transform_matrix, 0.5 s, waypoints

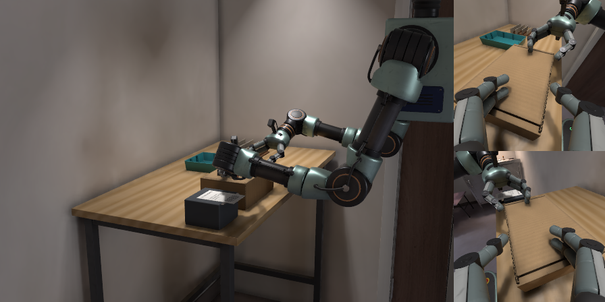R 538 -78 109, 27 87 -41, 95 -31 -5, 68, tips 0 -43 145, 12 40 146, -12 44 146. L 541 63 109, 21 -89 -41, -97 -25 5, 67, tips 0 43 146, 12 -41 147, -12 -42 146. Base. Camera -41 1454 537, 40 -89 -24, -91 -41 -1
right matrix: 0.172 0.948 0.267 0.538 0.379 -0.314 0.870 -0.078 0.909 -0.048 -0.413 0.109; gripper: 0.068; thumb: 0.000 -0.043 0.145; index: 0.012 0.040 0.146; middle: -0.012 0.044 0.146
left matrix: 0.149 -0.966 0.211 0.541 -0.385 -0.253 -0.887 0.063 0.911 0.050 -0.410 0.109; gripper: 0.067; thumb: 0.000 0.043 0.146; index: 0.012 -0.041 0.147; middle: -0.012 -0.042 0.146
base: 0.000 0.000 0.000

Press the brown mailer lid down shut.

right matrix: 0.171 0.948 0.267 0.538 0.380 -0.314 0.870 -0.078 0.909 -0.047 -0.415 0.106; gripper: 0.066; middle: -0.012 0.039 0.147
left matrix: 0.149 -0.966 0.212 0.543 -0.387 -0.254 -0.886 0.064 0.910 0.051 -0.411 0.106; thumb: 0.000 0.042 0.145; index: 0.012 -0.040 0.147; middle: -0.012 -0.043 0.147
